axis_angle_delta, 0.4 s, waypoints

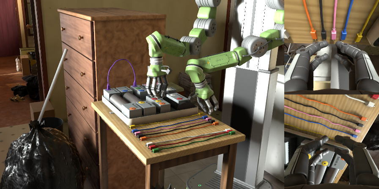R 547 -140 168, 0 7 -100, 100 -1 0, 14, tips 19 -15 147, 18 15 147, -18 14 147, -18 -15 146. L 299 3 65, -41 16 -90, -35 -94 -1, 17, tips 19 16 146, 18 -16 147, -18 -16 146, -18 16 147. Base. Camera 1609 809 636, -67 -67 -31, -70 71 0

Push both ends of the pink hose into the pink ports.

right position: 0.4 0.0 0.1; rotation: -0.55 0.43 0.72 0.3; gripper: 1.4; thumb: 0.0 0.0 0.0; index: 0.0 0.0 0.0; middle: 0.0 0.0 0.0; ring: 0.0 0.0 0.0
left position: -0.3 -0.3 -0.9; rotation: 0.24 0.94 0.24 4.2; gripper: 1.7; thumb: 0.0 0.0 0.0; index: 0.0 0.0 -0.1; middle: 0.0 0.0 0.0; ring: 0.0 0.1 0.0
base: 0.0 0.0 0.0
